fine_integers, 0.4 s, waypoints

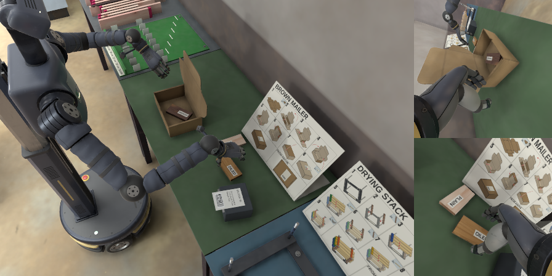R 625 -385 863, 0 0 -100, 99 14 0, 80, tips 15 -1 124, 21 94 126, 4 94 125, -12 94 122, -28 96 107. L 516 190 929, 50 -1 -87, -5 100 -3, 37, tips 15 -21 124, 21 -72 125, 4 -73 125, -13 -73 122, -27 -75 109. Base. Camera 261 -1010 1933, 24 57 -79, 92 -39 0
62521,-38497,86289,20574,23685,30,8003,1510,-78,12424,2101,9450,12550,426,9400,12544,-1234,9436,12170,-2755,9571,10669,51599,18965,92914,-712,26181,-292,3680,1521,-2076,12409,2108,-7225,12546,370,-7286,12511,-1256,-7329,12174,-2703,-7510,10922,0,0,0

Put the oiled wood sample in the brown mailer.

62557,-38807,81961,20831,23462,-90,7244,1505,389,12421,2101,9049,12550,425,9015,12544,-1237,9095,12172,-2737,9150,10829,51568,18971,92927,-711,26180,-292,3668,1524,-2050,12414,2105,-7239,12495,369,-7329,12500,-1255,-7407,12169,-2712,-7526,10924,-2,0,0
